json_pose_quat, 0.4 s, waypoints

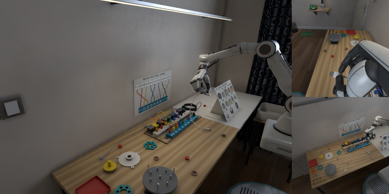R 563 77 306, -51 17 -85, 33 94 -1, 1, tips 24 50 155, 26 81 157, 9 64 89, -15 61 79, -31 60 72. Base. Camera 191 1267 717, 57 -75 -35, -80 -61 1
{"arm": {"position": [0.563, 0.077, 0.306], "rotation": [0.274, -0.160, -0.947, -0.044], "gripper": 0.001, "thumb": [0.024, 0.050, 0.155], "index": [0.026, 0.081, 0.157], "middle": [0.009, 0.064, 0.089], "ring": [-0.015, 0.061, 0.079], "little": [-0.031, 0.060, 0.072]}, "base": [0.000, 0.000, 0.000]}

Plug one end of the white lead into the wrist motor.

{"arm": {"position": [0.563, 0.078, 0.306], "rotation": [0.273, -0.160, -0.947, -0.044], "gripper": 0.000, "thumb": [0.025, 0.057, 0.152], "index": [0.027, 0.075, 0.154], "middle": [0.009, 0.063, 0.089]}}
